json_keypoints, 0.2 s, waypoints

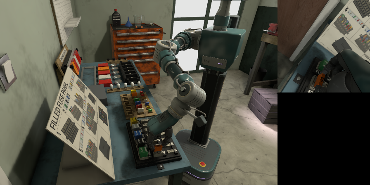R 720 22 74, 1 -1 -100, 76 -65 1, 13, tips 15 27 124, 15 65 125, 7 45 63, -11 43 56, -22 42 51. Camera 1115 226 556, -70 -51 -51, -59 81 0
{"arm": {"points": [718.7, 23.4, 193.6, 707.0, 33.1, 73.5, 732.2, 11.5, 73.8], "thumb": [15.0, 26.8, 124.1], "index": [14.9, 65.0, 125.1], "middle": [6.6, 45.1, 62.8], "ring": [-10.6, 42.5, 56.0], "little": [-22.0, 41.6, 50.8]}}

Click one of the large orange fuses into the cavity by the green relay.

{"arm": {"points": [718.5, 22.9, 180.1, 711.8, 29.3, 60.1, 727.0, 16.3, 60.2], "thumb": [17.0, 49.1, 117.2], "index": [18.5, 44.6, 118.3], "middle": [6.6, 44.3, 63.3], "ring": [-10.8, 42.8, 55.8], "little": [-21.6, 41.6, 50.7]}}
